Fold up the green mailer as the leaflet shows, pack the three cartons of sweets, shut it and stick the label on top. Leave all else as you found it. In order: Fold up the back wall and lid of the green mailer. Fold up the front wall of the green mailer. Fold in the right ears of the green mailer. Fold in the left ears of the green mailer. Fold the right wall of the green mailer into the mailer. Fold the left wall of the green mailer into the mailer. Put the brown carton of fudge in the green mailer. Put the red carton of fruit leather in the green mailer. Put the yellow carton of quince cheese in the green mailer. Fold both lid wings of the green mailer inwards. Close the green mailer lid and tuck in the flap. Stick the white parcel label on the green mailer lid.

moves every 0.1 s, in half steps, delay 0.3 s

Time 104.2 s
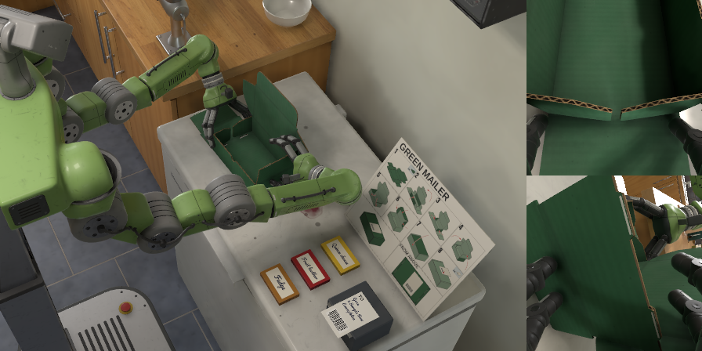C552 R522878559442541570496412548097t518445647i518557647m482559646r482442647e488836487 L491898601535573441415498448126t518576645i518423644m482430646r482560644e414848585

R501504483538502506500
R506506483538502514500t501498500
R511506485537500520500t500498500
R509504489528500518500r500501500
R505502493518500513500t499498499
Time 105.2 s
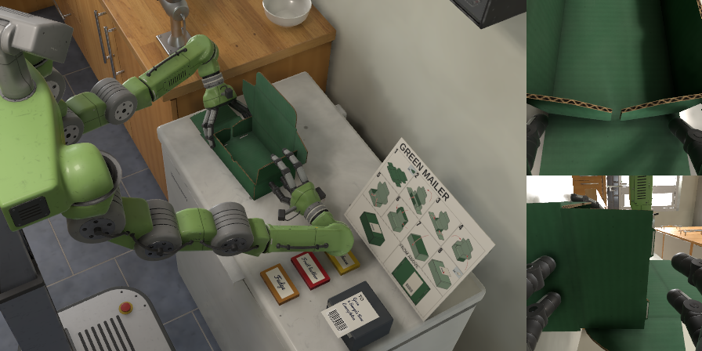C552 R523877551445494584503400495100t518441646i518557647m482558647r482440646e494842482 L491898601535573441415498448126t518575645i518423644m482430646r482560644e414848585

R496500501t500501501r500504501
hold
R496500501500500500500
hold
hold
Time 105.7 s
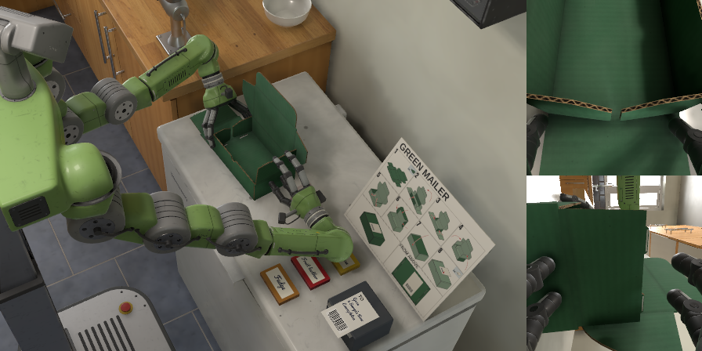C552 R524877551446488583506401490100t518442647i518557647m482558647r482441647e494844482 L491898601535573441415498448126t518575645i518423644m482430646r482560644e414848585

R498500504499500499500t500501500i500499500m500499500r500503500
R498502504497500497500t500507500i500493500m500493500r500508500e504496504
R498504504t500511500i500489500m500489500r500512500
R497506503499500501500t500510500i500489500m500489500r500512500
R497506503497500500500t500508500i500489500m500489500r500512500
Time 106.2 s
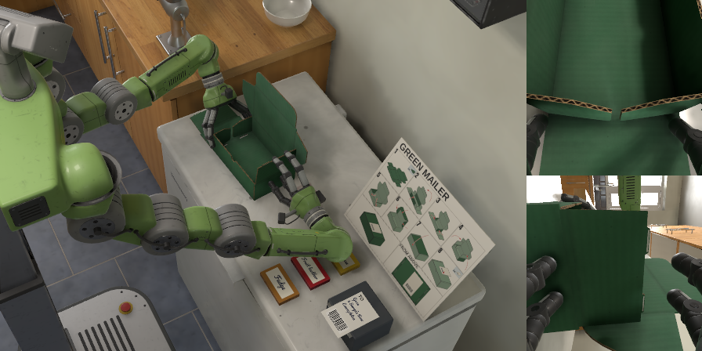C552 R524877551446490584505400491098t518443647i518557647m482557647r482444647e493844482 L491898601535573441415498448126t518575645i518423644m482430646r482560644e414848585

R497506503i500488500m500489500r500512500
R497506503499500499500t500505500i500488500m500489500r500512500
R497504503496500498500t500506500i500488500m500488500r500512500
R496504504493500495500t500508500i500488500m500488500r500512500
R497504506492500494500t500511500i500495500m500489500r500505500
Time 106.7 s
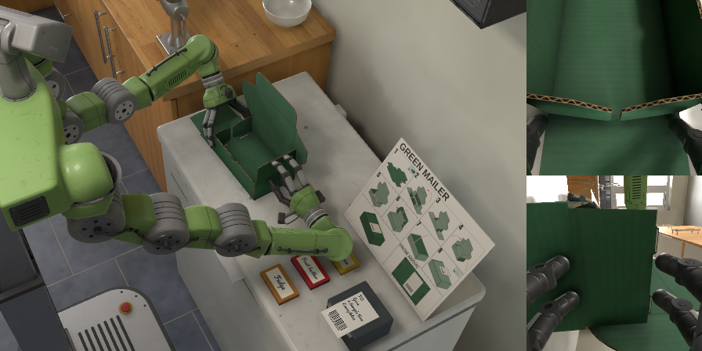C552 R523878551446492584504400493069t518455647i518539647m482540647r482462647e493844482 L491898601535573441415498448126t518575645i518423644m482430646r482560644e414848585

R497504506492500494500t500512500i500494500m500494500r500505500e489508500
R495504507489500494500t500512500m500496500r500504500
R494504508485500492500t500509498i500483496m500485496r500516496
R494504508483500488500t500518494i500472489m500472489r500528490
R494504508483500488500t500520493i500471488m500472488r500529488
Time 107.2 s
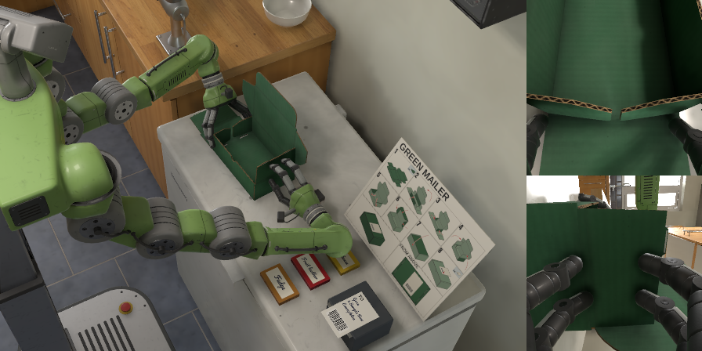C552 R523880552445501584499400501042t518469647i518527647m482526647r482473647e489847481 L491898601535573441415498448126t518575645i518423644m482430646r482560644e414848585

R495504507482500489500t500497502i500512503m500512503r500489503
R497504506482502489500t500488505i500522508
R497502506488500492500t500485505m500518506
R500500500500500500500t500484504m500509502r500488503 L500500500500500500500
R501500501t500489503i500505501m500503501r500491503
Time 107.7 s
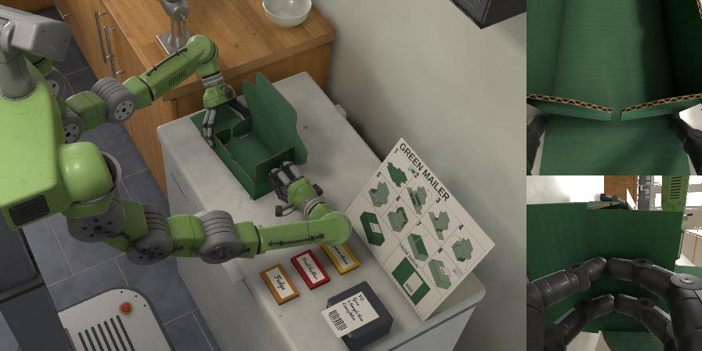C552 R522881554447520582489402517007t518487643i518510642m482511643r482488643e483851481 L491898601535573441415498448126t518575645i518423644m482430646r482560644e414848585

Rt500493502i500502501r500493502 L503502500t499502500
Rt500502500 Lt499500501
Rt500505499 Lt499496503m500503501r500499501
Lt499492504m500501500
Rt500503499r500498501 Lt500492504m500500499
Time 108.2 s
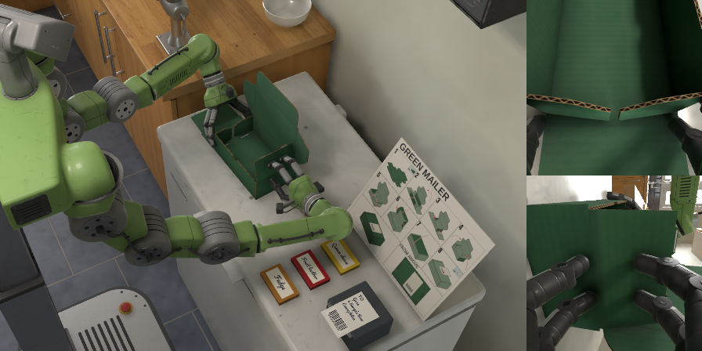C552 R523881554447522582488403519038t518471648i518525647m482525647r482476646e483851481 L492898601534573441415498448126t518575645i518422644m482429646r482560645e414847585

R491502502497500500500 L493510493501500499500t501494503
R486506505492500497500t500502499r500499501 L488522487502500496500
R484508506486500491500r500499501 L488526487503500494500t501499499m500500499
R487508509482498489500t500501500i500500499 L491526487503500497500t502501497m500500499
R490508509481498488500i500499499 L492526488t502503496m500499499
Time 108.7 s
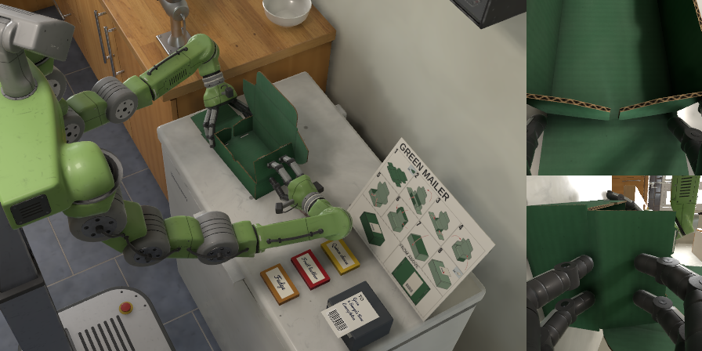C552 R522881554448524582487403520034t518475646i518525647m482525647r482474646e481852481 L491898601535573441415498448126t517577646i518421644m482429645r482559646e413848585

R493508510481500488500t500499501r500498502 Lt501502498m500499499
R493510510481500488500 Lt499499501
R493508507481498488500r500499501
R493514507485498492500t500499500i500498500
R494526505492500497500r500501500
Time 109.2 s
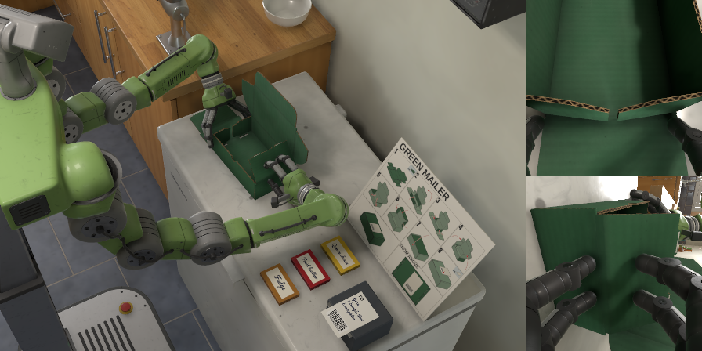C552 R521883555452544576476410537033t518476646i518526646m482525647r482474647e477853482 L491898601534573441415498448126t519578643i518420643m482427644r482559645e414848585

R496530504496500498500t500499500i500497500
R494532503m500498499r500501500
R494532503m500496499
R496530501i500494499r500501500
R496526501i500493499m500494499r500501500
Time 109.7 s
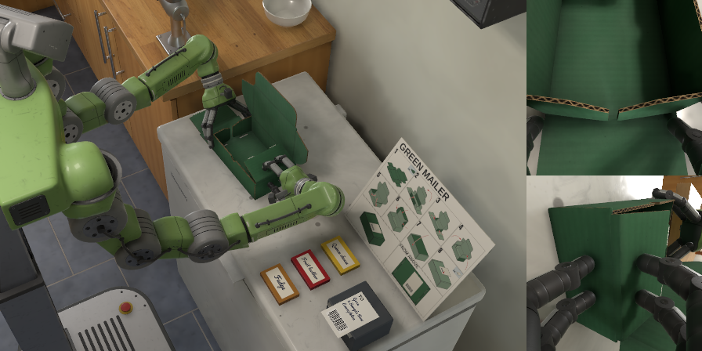C552 R520888555455554571471416545036t518476647i518527647m482528647r482474647e477854484 L491898601534573441415498447126t518576645i518420643m482427643r482558645e414848585

R494526503i500493499m500493499
R493520504488500492500i500493499r500501500
R490512509472500485500i500493498m500493498
R490504512464500479500
R488504511463498477500i500495499m500494499r500501500
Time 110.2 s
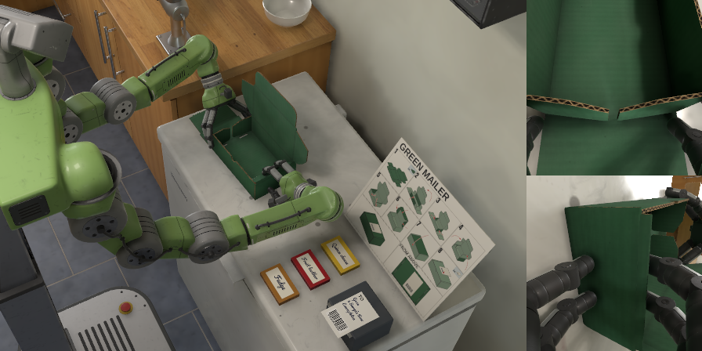C552 R520893555455555571470416546035t518475647i518526647m482527647r482476646e476855484 L491898601534573441415498447126t518576645i518420643m482427643r482558645e414848585

R490504509463498477500
R491506511463500477500m500497500
R491508511463500477500i500499500
R493508510463500477500m500499500
R493510510461500476500i500501500m500501500
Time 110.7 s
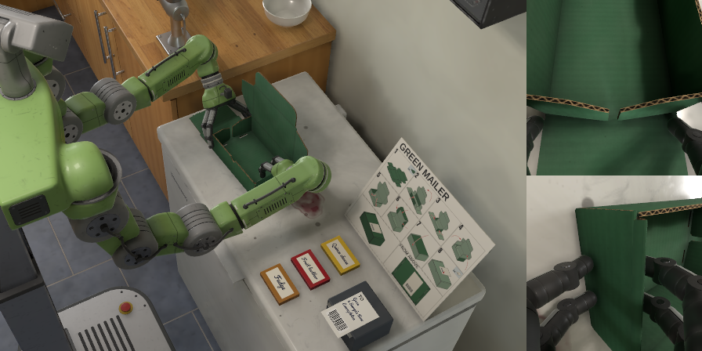C552 R519895557469582548455443569030t518475647i518521646m482521646r482475647e471853491 L491898601534573441415498447126t518576645i518420643m482427643r482559645e414848584

R491510508461500476500i500502501
R493510507463500477500t501501500m500501501
R493512507464500476500t501502500i500502501m500501501
R496510504474500483500
R497506503488500492500i500502500m500501500
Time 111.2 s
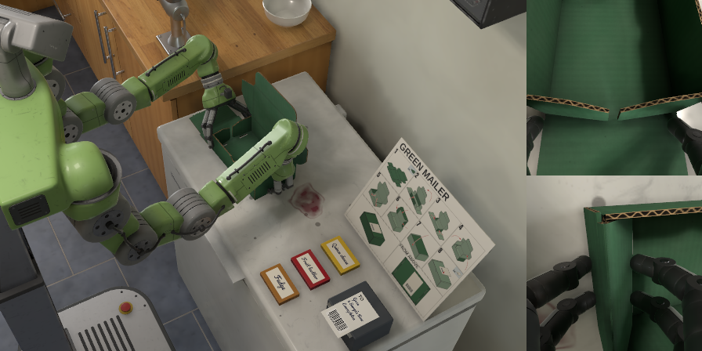C552 R518897559490598516447481583032t518474647i518522646m482523646r482475647e467850501 L491898601534573441415498447126t518576645i518420643m482427643r482559645e414848584

Rt500503500
Rr500503500
Ri500498500m500499500r500502500
R503500500506498492500t499501499i500494500r500501500
R507496502515498478500m500499500
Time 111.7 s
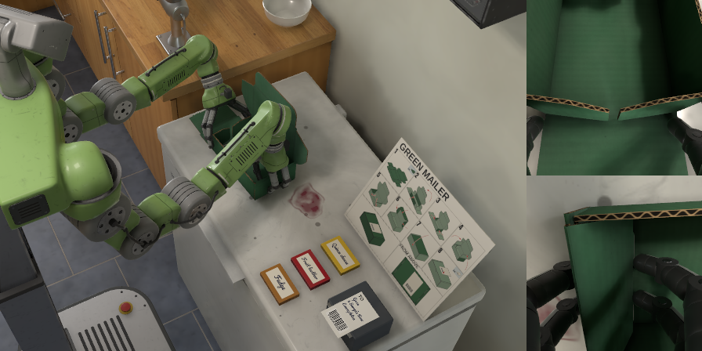C552 R518898559500600500446500584035t519474647i518525647m482525647r482475647e465850505 L491898601534573441415498447126t518576645i518420643m482427643r482559645e414848584

R513490502521498470500t499509497i500491497m500490497r500511497
R515488502522498468500t500518494i500478491m500477491r500524491
R517490504522498468500t500526490i500466483m500467485r500535484
R517492504521498467500t500523490i500466483m500472486r500532484
R517492506523500466500t500519492i500474487m500476488r500527486 Lt500499502r500500501
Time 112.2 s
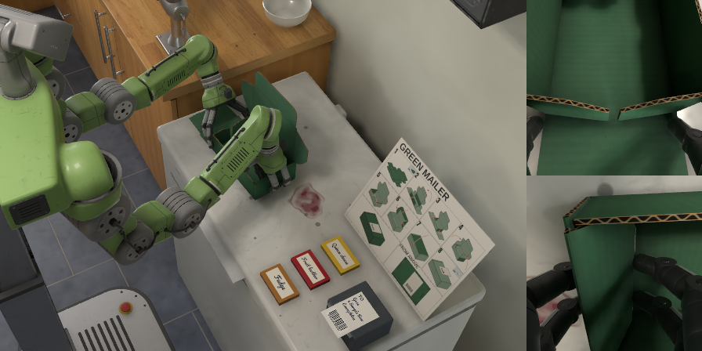C552 R520896560517598512445499583029t518477646i518522647m482520646r482478646e458858498 L491898601535573441415498447126t518577645i518420643m482427643r482559645e413848584

R515492508524500467500t500514494m500477488r500522488 Lt500496503m500500499
R518496505524500467500i500479489m500476486r500519489 Lt500492505m500499499
R520496504525500466500t500512496m500474485r500518490 Lt500488506m500499499
R517496501519502474500 Lt500487506m500499499
R513496499511502485500 Lt500488504m500499498
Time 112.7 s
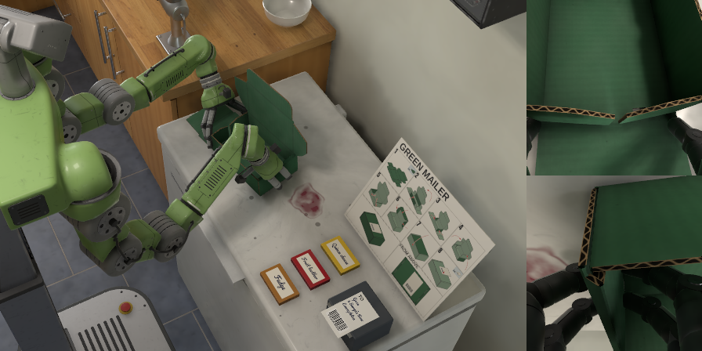C552 R524895561543585530443500582007t519488642i518511643m482513644r482491643e448868488 L490898601536572441416499446126t518580644i518419642m482425642r482559645e413848584

Rt500511496i500481491m500473484r500516491
hold
R507498499 Lt500502498
Ri500483493 Lt500503497
Lt500504496
